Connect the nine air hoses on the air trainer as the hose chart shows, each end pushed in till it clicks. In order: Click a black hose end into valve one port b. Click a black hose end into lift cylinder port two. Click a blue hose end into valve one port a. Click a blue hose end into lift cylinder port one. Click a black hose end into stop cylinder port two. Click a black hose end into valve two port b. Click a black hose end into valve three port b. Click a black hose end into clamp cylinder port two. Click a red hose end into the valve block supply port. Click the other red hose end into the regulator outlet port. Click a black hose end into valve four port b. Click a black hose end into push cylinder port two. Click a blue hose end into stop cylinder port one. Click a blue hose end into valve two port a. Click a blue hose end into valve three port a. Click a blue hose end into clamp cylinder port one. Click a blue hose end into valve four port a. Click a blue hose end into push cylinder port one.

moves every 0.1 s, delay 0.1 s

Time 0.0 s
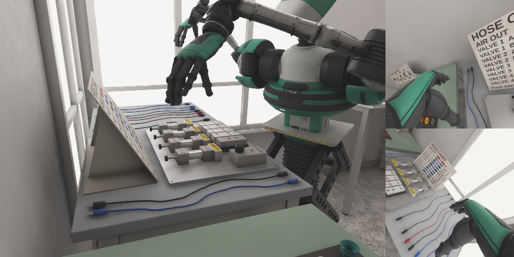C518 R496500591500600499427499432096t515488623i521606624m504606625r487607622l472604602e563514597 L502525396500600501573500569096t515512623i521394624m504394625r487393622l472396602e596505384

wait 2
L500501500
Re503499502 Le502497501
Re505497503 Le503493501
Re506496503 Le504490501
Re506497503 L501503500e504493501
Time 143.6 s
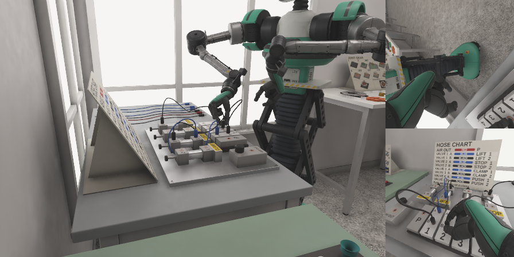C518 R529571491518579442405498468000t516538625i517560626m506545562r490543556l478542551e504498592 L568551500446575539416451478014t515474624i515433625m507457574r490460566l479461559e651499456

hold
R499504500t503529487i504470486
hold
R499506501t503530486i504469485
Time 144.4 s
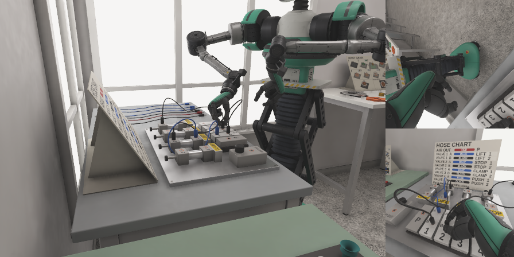C518 R529571491518579441405497468000t517538624i517560626m506545562r490543556l478542551e504499592 L568551500446575539416451478014t515474624i515433625m507457574r490460566l479461559e651499456

R500513501
R501511501
R500511502
hold
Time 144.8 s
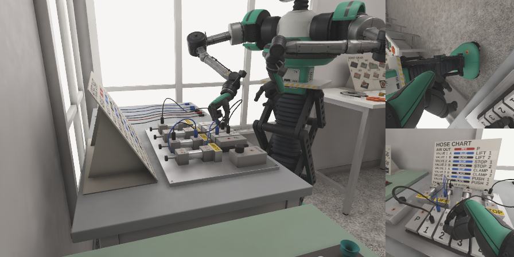C518 R529572491517579441405497468000t518538624i517560626m506545562r490543556l478542551e505500592 L568551500446575539416451478014t515474624i515433625m507457574r490460566l479461559e651499456

hold
hold
R500507501
R500503501
R500500501
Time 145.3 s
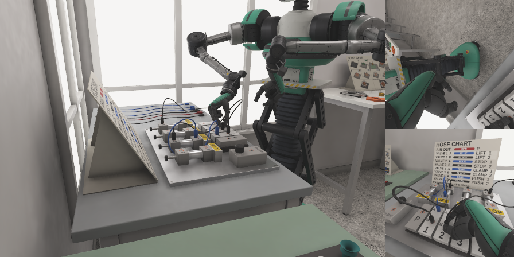C518 R529572491518579442405498468000t518538624i517560626m506545562r490543556l478542551e504500592 L568551500446575539416451478014t515474624i515433625m507457574r490460566l479461559e651499456

R500497501
hold
hold
hold
Rt502526488i504472487m500500501
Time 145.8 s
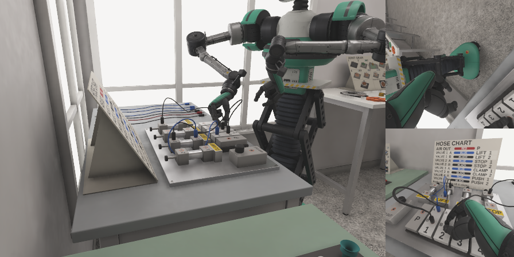C518 R529572491518580442405498468000t517538624i517560626m506545562r490543556l478542551e504499592 L568551500446575539416451478014t515474624i515433625m507457574r490460566l479461559e651499456

R499500501t500512495i501485494m500499505r500498504l500499501
Rt498495499i499501498m500499509r500496506l501498506
R499499502t498489500i499507500m500499506r500498505l501498505
R498494506t498488500i499508500m500500503r500500503
R497487510m500500502r500500502l500500502e497490510
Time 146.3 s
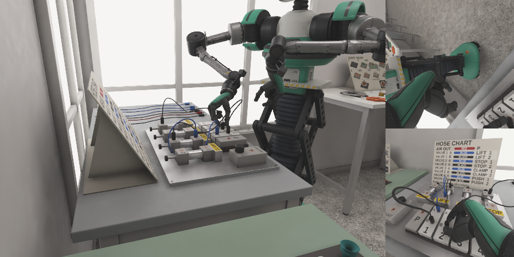C518 R529572492518580442405498468008t515531624i515564625m507544570r490540562l479539556e504499593 L568551500446575539416451478014t515474624i515433625m507457574r490460566l479461559e651499456

R493479515t500497500i500502500r500500502e496485519
R490472519m500500502r500500502l500500502e496482528
R485465523501499498500i500499500m500500502r500500502l500500502e498478539
R481462526504498496500r500500502e501474545
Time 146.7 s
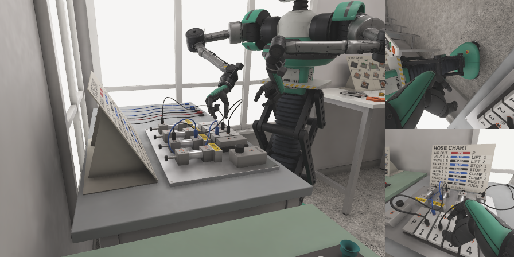C518 R525562498518580442405499468015t515526624i515568625m507544572r490540564l479539558e503491605 L568551500446575539416451478014t515474624i515433625m507457574r490460566l479461559e651499456

R480463528510498491500m499500502
R484467528516499487500
R493476526520503485500m500500501
R502485525522508486500
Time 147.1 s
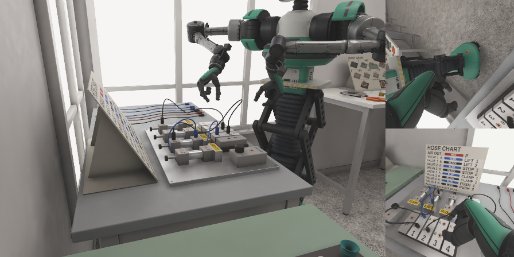C518 R519548510530584455407517469014t515526624i515568625m506543574r490540566l478539559e504481619 L568551500446575539416451478014t515474624i515433625m507457574r490460566l479461559e651499456

R508493524522513488500
R511496523522516489500
R512499521521519490500e497488479 Le500500500
R513500520520520491500
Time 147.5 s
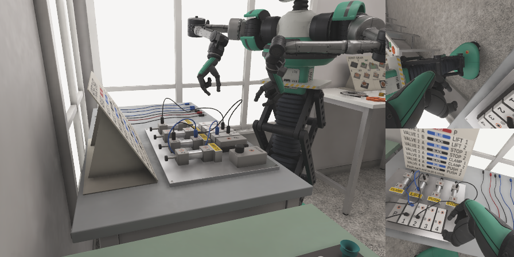C518 R522545521539588474408539495014t515526624i515568625m507543574r490540566l478539559e504477614 L568551500446575539416451478014t515474624i515433625m507457574r490460566l479461559e651499456

R513502519519521491500
R513502517518522491500
R512503516517523491500
R512504515516523492500
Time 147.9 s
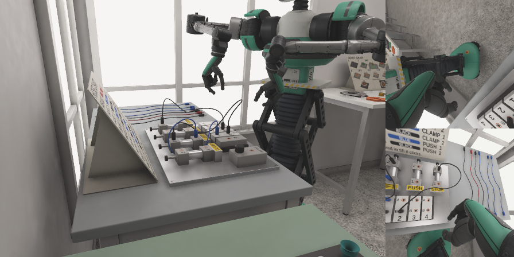C518 R528545529544588484418547533014t515526624i515568625m507543574r490540566l478539559e503475607 L568551500446575539416451478014t515474624i515433625m507457574r490460566l479461559e651499456

R510503512514522492500
R508502509512520493500e499499488
R505502505509515494500e499499491
R502501503507510496500e499500493
